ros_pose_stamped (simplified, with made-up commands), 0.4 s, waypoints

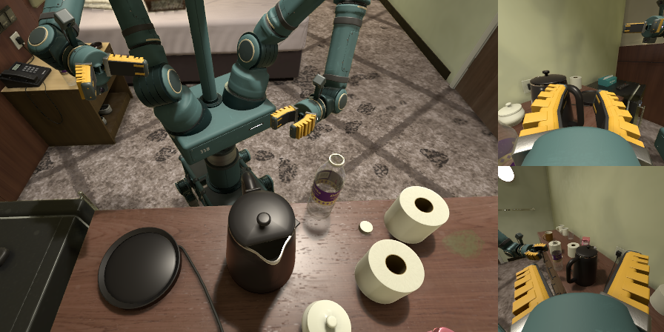R 287 -282 1330, 89 45 -7, 45 -87 19, 87. L 438 9 1176, 19 -97 14, -96 -22 -17, 40. Camera 795 -311 1622, -53 32 -78, 54 84 -2
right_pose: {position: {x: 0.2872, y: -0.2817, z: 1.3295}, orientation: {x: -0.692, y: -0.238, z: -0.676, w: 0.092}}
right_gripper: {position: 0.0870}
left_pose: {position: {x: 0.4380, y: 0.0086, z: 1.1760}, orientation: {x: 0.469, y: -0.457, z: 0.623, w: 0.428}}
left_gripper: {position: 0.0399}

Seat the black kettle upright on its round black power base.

right_pose: {position: {x: 0.2873, y: -0.2817, z: 1.3295}, orientation: {x: -0.692, y: -0.238, z: -0.676, w: 0.092}}
left_pose: {position: {x: 0.4630, y: -0.1178, z: 1.0943}, orientation: {x: 0.478, y: -0.353, z: 0.742, w: 0.310}}
left_gripper: {position: 0.0390}
